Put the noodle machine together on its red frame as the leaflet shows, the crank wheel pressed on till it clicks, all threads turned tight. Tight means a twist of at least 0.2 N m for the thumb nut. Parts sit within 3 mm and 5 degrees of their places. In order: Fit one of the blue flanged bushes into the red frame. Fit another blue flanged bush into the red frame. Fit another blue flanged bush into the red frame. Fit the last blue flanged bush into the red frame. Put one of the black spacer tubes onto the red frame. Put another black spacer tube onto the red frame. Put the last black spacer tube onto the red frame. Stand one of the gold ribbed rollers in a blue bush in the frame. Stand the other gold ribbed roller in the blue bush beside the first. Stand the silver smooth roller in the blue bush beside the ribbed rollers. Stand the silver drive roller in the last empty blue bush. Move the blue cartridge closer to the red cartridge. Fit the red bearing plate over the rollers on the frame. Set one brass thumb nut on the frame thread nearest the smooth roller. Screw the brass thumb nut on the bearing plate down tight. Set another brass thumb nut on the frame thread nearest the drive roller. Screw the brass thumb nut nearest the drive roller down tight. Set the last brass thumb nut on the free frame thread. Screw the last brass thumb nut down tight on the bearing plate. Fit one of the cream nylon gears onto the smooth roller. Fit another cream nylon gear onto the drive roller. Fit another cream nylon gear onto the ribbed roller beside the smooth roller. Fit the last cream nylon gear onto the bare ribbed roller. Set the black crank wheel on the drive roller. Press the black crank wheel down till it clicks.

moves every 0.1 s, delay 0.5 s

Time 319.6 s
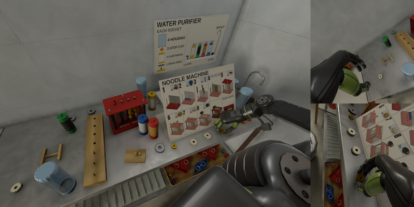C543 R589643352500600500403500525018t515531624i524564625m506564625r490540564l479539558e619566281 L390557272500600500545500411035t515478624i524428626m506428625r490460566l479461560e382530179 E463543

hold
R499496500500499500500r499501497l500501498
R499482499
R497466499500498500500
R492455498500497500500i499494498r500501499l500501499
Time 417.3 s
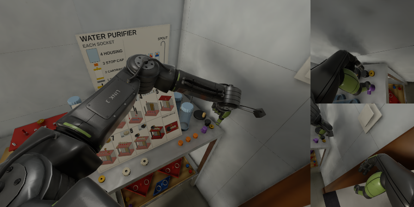C541 R611557277500600500540500592035t515522625i524572626m507571625r490540566l478539559e624534187 L576621357495600503446499416020t515478625i516429625m506456574r490460566l478461559e490547336 E534541

L499509507
L500518514501500501500
L501523518
L501524518e510518495
L500524515501500501500e510515493
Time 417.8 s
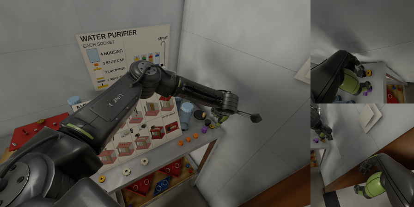C541 R611557277500600500540500592035t515522625i524572626m507571625r490540566l478539559e624534187 L576625358495600503446500416020t515478625i516429625m506456574r490460566l478461559e492551335 E534541

L499523509
L499521504
L498521501
L499511500501500500500
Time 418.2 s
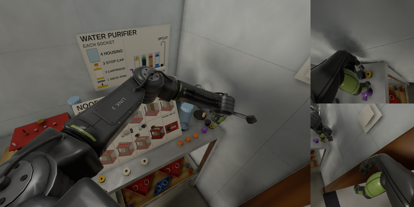C541 R611557277500600500540500592035t515522625i524572626m507571625r490540566l478539559e624534187 L577632363494600504446500416020t515478625i516429625m506456574r490460566l479461559e494557334 E534541

hold
Lt500498500
Li499500500
Lt501498499
